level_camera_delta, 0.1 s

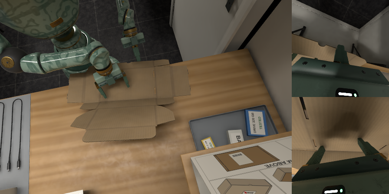R -184 760 305, 17 92 -34, 89 0 45, 105. L -89 815 501, 22 68 -70, 93 5 35, 0. Base. Camera 1578, -6 94 33, 100 6 0

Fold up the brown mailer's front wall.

R497507502501489502499 L501500498500500500500 B500500500
